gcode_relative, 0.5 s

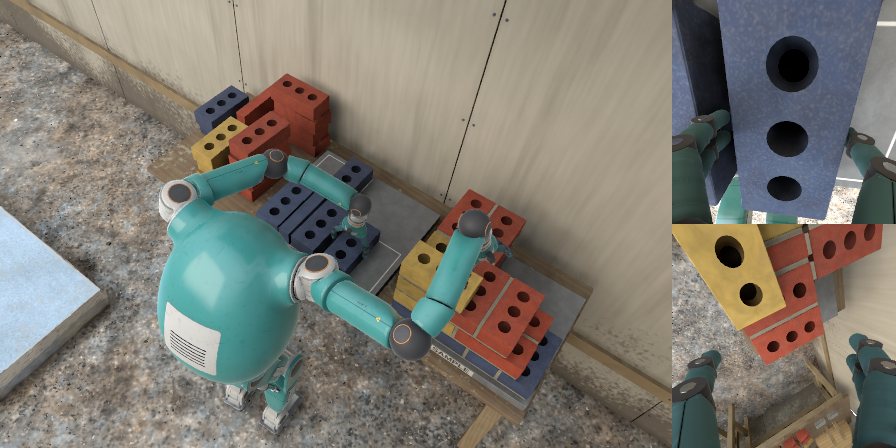R 308 -596 466, 26 -26 -93, 85 -39 35, 126, tips 0 -75 146, 12 74 147, -12 74 147. L 419 -149 95, 1 9 -100, -13 -99 -9, 110, tips 0 65 145, 12 -63 147, -12 -63 146. Base. Camera -587 -616 1704, 53 28 -80, 51 -86 4

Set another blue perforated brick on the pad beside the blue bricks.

T2 G91 G1 X1.4 Y12.8 Z16.0 A5.5 B-1.1 C0.4 S110.7
